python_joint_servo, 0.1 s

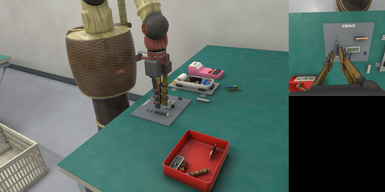R joints 6 23 49 74 0 34 -28, 608 -64 59, -1 0 -100, -37 93 1, 18. Torso joints 294. Base. Camera 1178 -500 482, -74 48 -48, 58 81 -9
arm.servo_j([0.111, 0.409, 0.848, 1.294, 0.001, 0.599, -0.488])
arm.gripper.move(0.018)
torso.move(0.294)
base.move(0.000, 0.000, 0.000)

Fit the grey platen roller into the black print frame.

arm.servo_j([0.111, 0.423, 0.850, 1.286, 0.001, 0.590, -0.488])
